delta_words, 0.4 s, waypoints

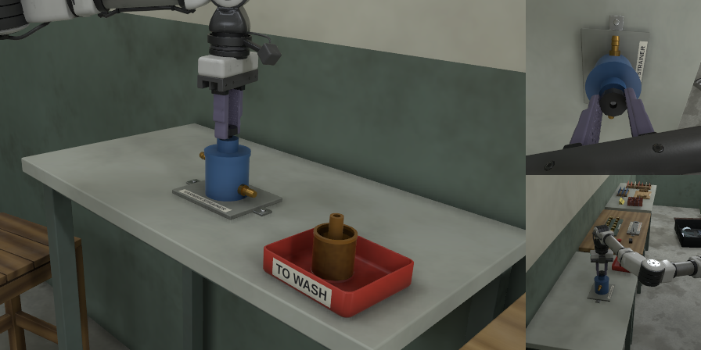R -48 259 944, -1 100 0, -47 0 -88, 29. Camera 1241, 1 34 94, 100 -4 0

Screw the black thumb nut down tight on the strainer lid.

R near 1 tipnear 1 cw 49 close 29
